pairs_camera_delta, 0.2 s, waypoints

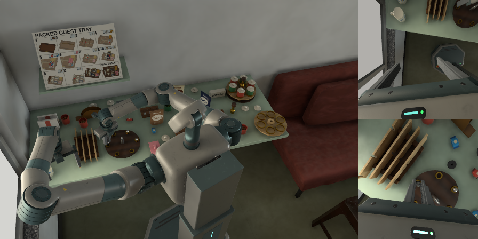R -426 128 1869, -16 56 81, 68 -54 50, 16. L -527 234 1457, -3 66 75, 84 -38 38, 128. Base. Camera 1558, 4 -66 -75

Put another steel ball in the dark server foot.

R: position x=+0 y=+10 z=+12 rotation rx=+0.1 ry=+0.0 rz=+0.0 grip=-5 | L: position x=+0 y=+0 z=+0 rotation rx=+0.0 ry=-0.1 rz=+0.0 | base forward=+0 left=+0 turn_left=+0.0
